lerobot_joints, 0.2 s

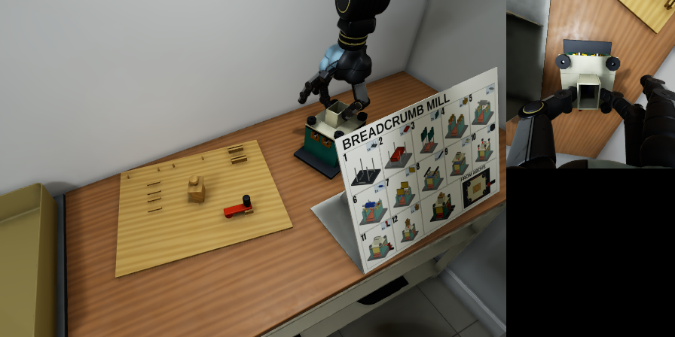R joints 17 39 4 105 -1 34 -28, 709 -148 165, 5 2 -100, 96 27 5, 32, tips 0 -33 175, 30 95 177, 0 23 178, -30 95 176. Torso joints 628. Base. Camera 220 311 653, 62 -25 -74, -45 -89 -8
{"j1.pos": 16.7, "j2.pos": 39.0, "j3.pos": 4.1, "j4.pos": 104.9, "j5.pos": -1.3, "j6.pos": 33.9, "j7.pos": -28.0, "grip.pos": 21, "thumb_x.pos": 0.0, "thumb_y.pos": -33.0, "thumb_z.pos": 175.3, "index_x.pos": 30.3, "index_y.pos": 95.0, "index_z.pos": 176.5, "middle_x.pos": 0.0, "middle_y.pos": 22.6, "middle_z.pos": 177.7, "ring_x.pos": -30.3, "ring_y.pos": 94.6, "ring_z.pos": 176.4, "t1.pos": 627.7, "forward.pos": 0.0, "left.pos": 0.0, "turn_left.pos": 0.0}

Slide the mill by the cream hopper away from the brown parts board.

{"j1.pos": 16.8, "j2.pos": 39.1, "j3.pos": 4.1, "j4.pos": 104.6, "j5.pos": -1.4, "j6.pos": 34.1, "j7.pos": -28.1, "grip.pos": 22, "thumb_x.pos": 0.0, "thumb_y.pos": -33.7, "thumb_z.pos": 175.1, "index_x.pos": 30.3, "index_y.pos": 95.6, "index_z.pos": 175.9, "middle_x.pos": 0.0, "middle_y.pos": 23.6, "middle_z.pos": 177.7, "ring_x.pos": -30.3, "ring_y.pos": 95.2, "ring_z.pos": 176.1, "t1.pos": 627.7, "forward.pos": 0.0, "left.pos": 0.0, "turn_left.pos": 0.0}
